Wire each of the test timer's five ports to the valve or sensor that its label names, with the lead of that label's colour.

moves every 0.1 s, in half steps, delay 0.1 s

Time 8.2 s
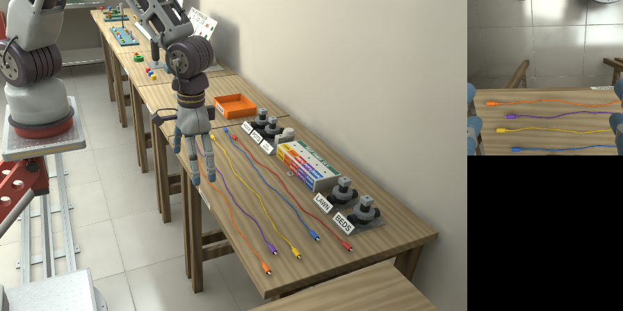C531 R482628453499600500459500591126t518426647i518574647m482574647r482426647e421501486

hold
B500496500
B500487500
B500473500
B500460500
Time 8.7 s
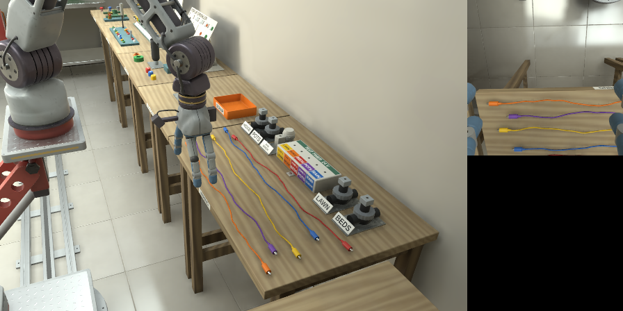C531 R483628451499600500459500591126t518426647i518574647m482574647r482426647e422501484

B500449500
B500442500
B500437500
B500435500
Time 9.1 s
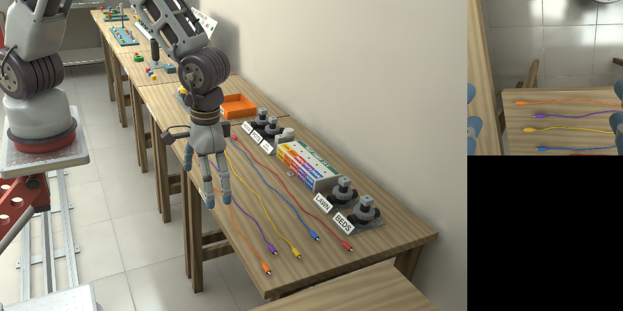C531 R492628430499600500459500591126t518426647i518574647m482574647r482426647e430501466

B500437500
B500442500
B500450500
B500460500
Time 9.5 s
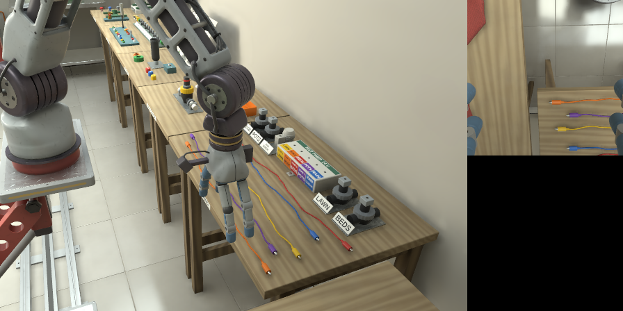C531 R503628407499600500459500591126t518426647i518574647m482574647r482426647e441501442

B500473500
B500486500
hold
hold
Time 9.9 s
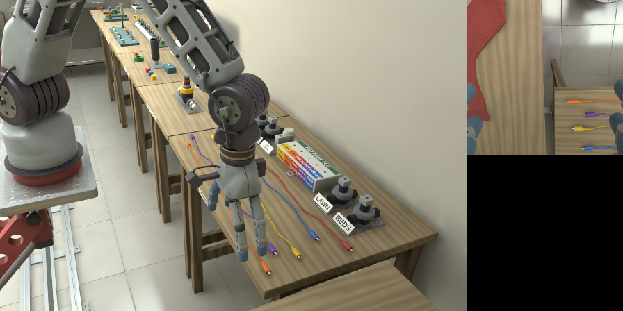C531 R507628397499600500459500591126t518426647i518574647m482574647r482426647e446501430

hold
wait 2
R500502500
R504508501e506508502
R507522503e512518507
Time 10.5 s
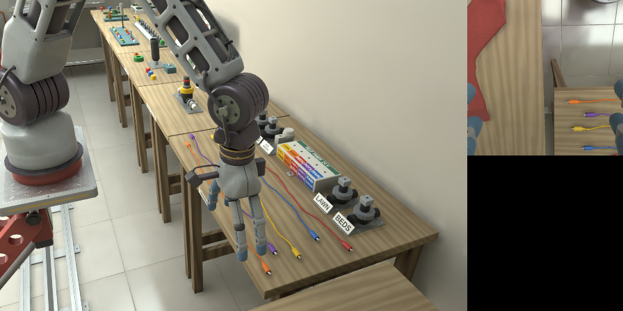C531 R507628398499600500459500591126t518426647i518574647m482574647r482426647e446501430

R507538503e520530510
R504548501e522536510
R500554500e522540509
R500548500e518538509
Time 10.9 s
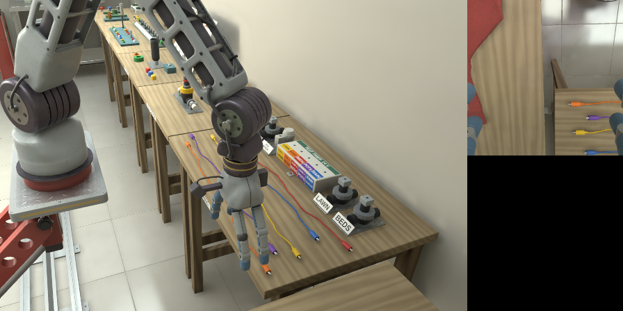C531 R509635398499600500459500591126t518426647i518574647m482574647r482426647e450507432

R498544499e514536509
R498542499e512536509
R498544499e512536509
R496542499e512536509
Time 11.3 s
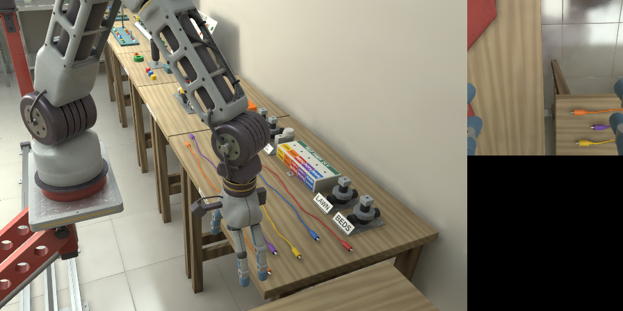C531 R509646398499600500459500591126t518426647i518574647m482574647r482426647e453515433

R496542499e510536508
R496542499e510536508
R494536498e505534508
R494526498e500530511
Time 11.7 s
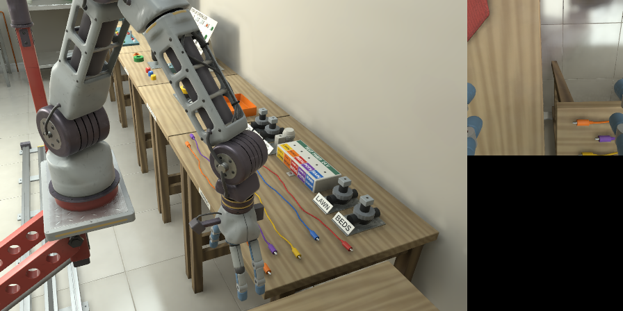C531 R508656398499600500459500591126t518426647i518574647m482574647r482426647e456524435

hold
R498502499
hold
hold
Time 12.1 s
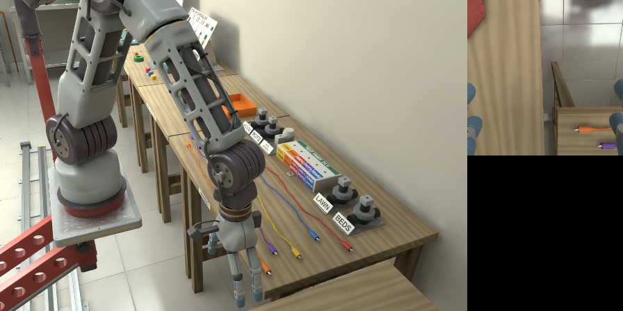C531 R507657398499600500459500591126t518426647i518574647m482574647r482426647e455526436

hold
R504502523t500502500i500499500m500499500r500501500
R508504552498500499500t500505500i500495500m500495500r500505500
R511504583497504501500t500508500i500492500m500492500r500508500
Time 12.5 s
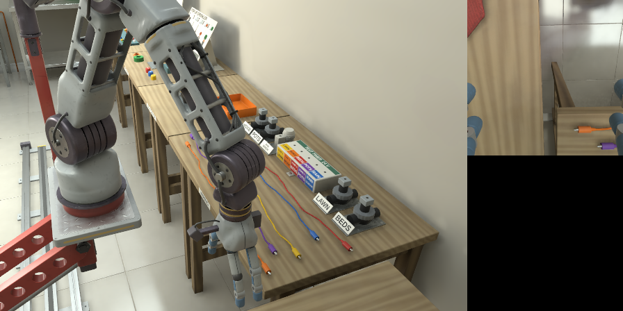C531 R507658399499600500459499591126t518427647i518573647m482573647r482426647e456526437

R512504603498506506500t500510500i500490500m500490500r500510500
R516504615498510510500t500510500i500490500m500490500r500511500
R516504620498516512500t500508500i500489500m500489500r500511500
R516502622496522516500t500506500i500489500m500489500r500511500
